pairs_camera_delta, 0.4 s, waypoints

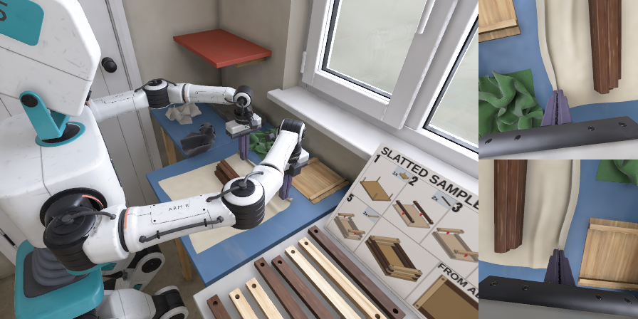R 151 119 923, 1 77 64, 85 -34 40, 2. L 19 -14 1088, 2 77 63, -85 34 -40, 2. Base. Camera 1452, -1 -77 -63

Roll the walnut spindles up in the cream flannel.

R: position x=-2 y=-3 z=-5 rotation rx=+0.0 ry=+0.3 rz=-0.4 grip=+2 | L: position x=-3 y=-2 z=-4 rotation rx=+0.5 ry=+0.0 rz=+0.0 grip=+1 | base forward=+0 left=+0 turn_left=+0.0
